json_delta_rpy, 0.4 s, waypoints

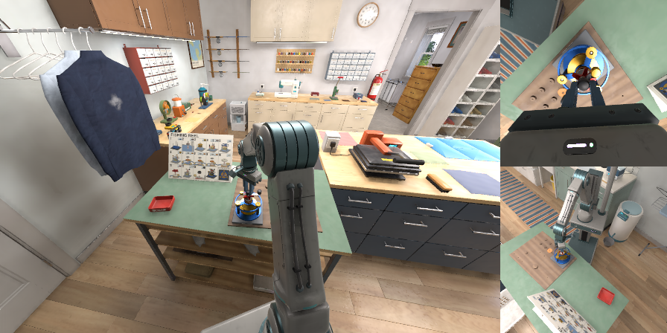R 570 -51 1003, 0 0 -100, 86 51 0, 23. Base. Camera 23 123 1541, 78 -26 -57, -31 -95 0

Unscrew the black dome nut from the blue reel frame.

{"arm": {"position": {"x": -1.4, "y": 0.4, "z": 0.4}, "rotation": {"roll": 0.2, "pitch": 0.0, "yaw": -7.5}, "grip": 0.34}, "base": {"forward": 0.1, "left": 0.0, "turn_left": 0.0}}
